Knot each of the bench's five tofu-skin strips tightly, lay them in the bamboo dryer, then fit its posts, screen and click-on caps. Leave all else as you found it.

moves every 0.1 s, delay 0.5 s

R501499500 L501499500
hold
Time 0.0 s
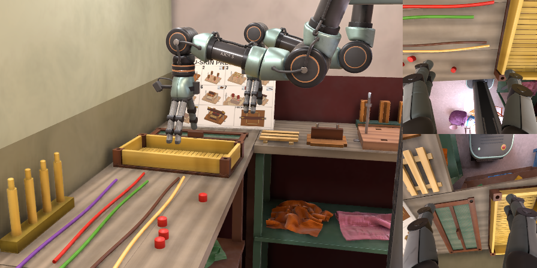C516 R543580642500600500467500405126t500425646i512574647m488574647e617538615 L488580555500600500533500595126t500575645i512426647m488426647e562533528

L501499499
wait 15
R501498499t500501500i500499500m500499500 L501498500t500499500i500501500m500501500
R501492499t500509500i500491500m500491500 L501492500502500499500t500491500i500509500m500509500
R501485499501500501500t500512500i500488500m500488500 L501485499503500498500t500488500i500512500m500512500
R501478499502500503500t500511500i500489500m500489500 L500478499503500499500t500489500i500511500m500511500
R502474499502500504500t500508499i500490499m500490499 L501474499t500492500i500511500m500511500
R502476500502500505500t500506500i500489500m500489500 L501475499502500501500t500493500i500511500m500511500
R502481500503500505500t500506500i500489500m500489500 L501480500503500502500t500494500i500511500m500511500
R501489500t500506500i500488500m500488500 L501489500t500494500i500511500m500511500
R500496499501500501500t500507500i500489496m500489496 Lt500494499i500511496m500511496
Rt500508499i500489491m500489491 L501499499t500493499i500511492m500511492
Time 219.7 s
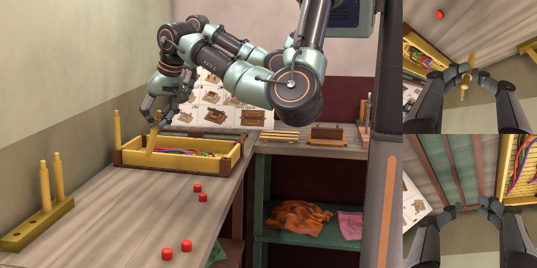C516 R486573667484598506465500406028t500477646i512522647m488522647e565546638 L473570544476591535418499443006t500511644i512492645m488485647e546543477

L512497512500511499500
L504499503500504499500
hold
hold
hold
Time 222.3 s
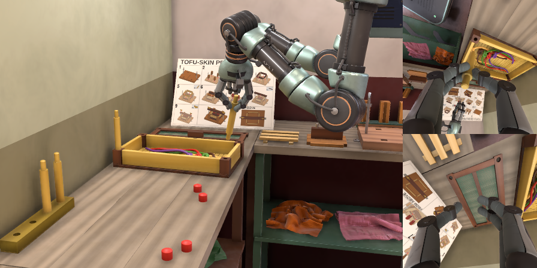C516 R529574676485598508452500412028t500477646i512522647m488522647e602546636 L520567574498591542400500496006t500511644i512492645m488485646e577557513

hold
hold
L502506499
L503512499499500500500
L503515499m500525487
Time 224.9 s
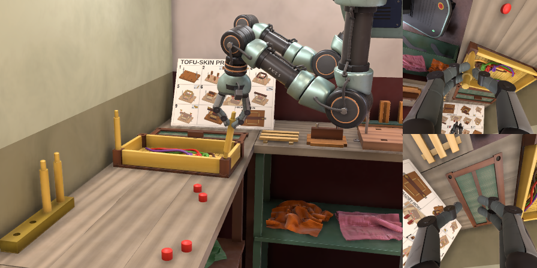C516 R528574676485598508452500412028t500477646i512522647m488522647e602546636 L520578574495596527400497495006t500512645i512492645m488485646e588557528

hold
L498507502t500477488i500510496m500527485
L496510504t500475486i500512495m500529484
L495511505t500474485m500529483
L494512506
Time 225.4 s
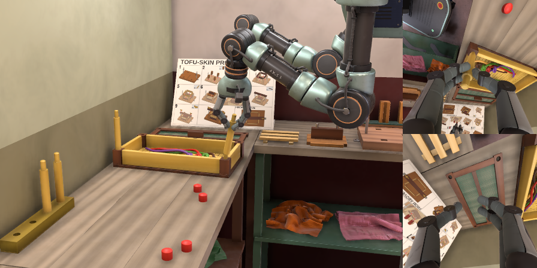C516 R529573676485598508452500412028t500477646i512522647m488522647e602546636 L520580574495596528400496495005t500511644i512493645m488485646e588557527

L494513506m500528485
L495513506m500529484
L497510505
Li500507497m500530483
hold
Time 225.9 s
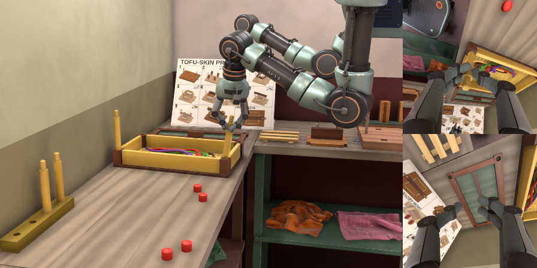C516 R529573676485598508452500412028t500477646i512522647m488522647e602546636 L518581575495596527400496495004t500511644i512494645m488485646e587557528

Li500501500m500532483
R499499499 Lt500476487m500528486
R491500501502500503500 L501504500t500478488i500499501
R481501503504500506500 L501502500t500483492m500521491
R469501505504501508500 Lt500494498m500508498
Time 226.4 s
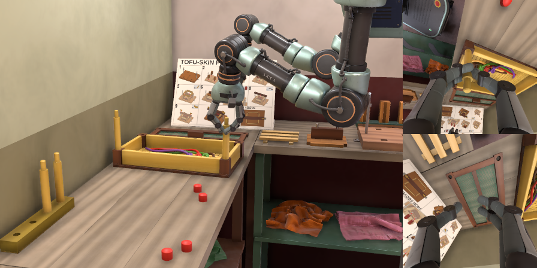C516 R529573676485598508452500412028t500477646i512522647m488522647e602546636 L516584577495596527400496495002t500510644i512499643m488484645e585557529

R461501506504501508500 Lt500501500i500499500m500500501
R458501506505501508500 Lt500502500i500498500m500499500
R458502506505501508500 Lt500503500i500496500m500498499
R466501505505500508500 L501500500t500504500i500494501m500497499
R476500503504500508500 L501498500t500509501i500481503m500493500
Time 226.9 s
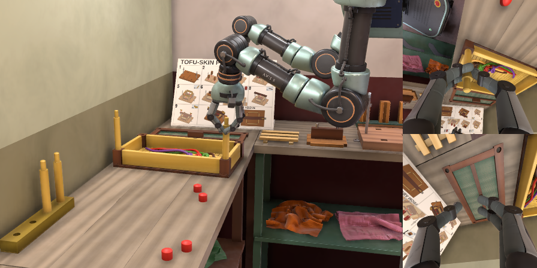C516 R523574677479597512452500413028t500477646i512522647m488522647e601545635 L516584577495596527400496495002t500510644i512498643m488483645e585557529

R488499502503500506500 L502491500i500478504m500492501
R497499501 L502483500501500501500t500506501i500478503m500495501
L501475500502500503500i500492502m500500501
L501469500503500504500t500502500i500500501m500504500
L501466499506500506500t500501500m500505500
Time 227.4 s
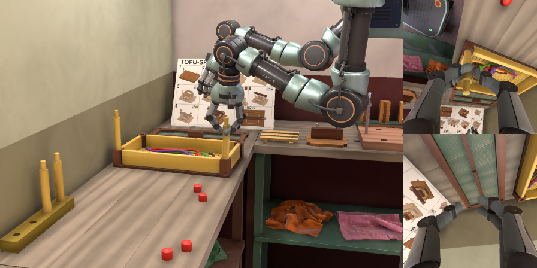C516 R502575680467592519451500413028t500477646i512522647m488522647e592539635 L516585577495596527400497495010t500515644i512496643m488479646e586557529

L502469498508500506500
L502481498506500504500
L501492499
hold
hold
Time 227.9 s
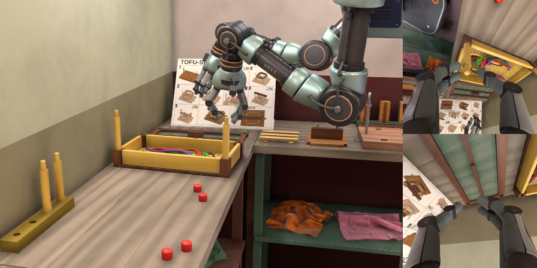C516 R500575680463591521450500413028t500477646i512522647m488522647e592539635 L516573578491595531400492494029t500522645i512476647m488475647e585557531

R501499500
hold
B500502502
B502510510
B504521521
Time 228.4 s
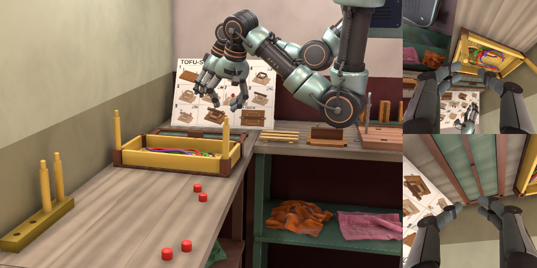C516 R500575680463591521450500413028t500477646i512522647m488522647e592539635 L516566577486592537401488494028t500523645i512478647m488478646e584557528

B507533532
B508542542
B510552551
B510558558
B511563563
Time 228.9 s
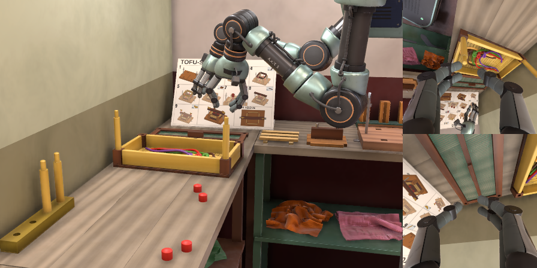C516 R497575677462591520452499412028t500477646i512522647m488522647e590539633 L515566574485592536401487492028t500523645i512478647m488478646e584557527

B510566567
B510567567
B510566566
B511564565
B510558558
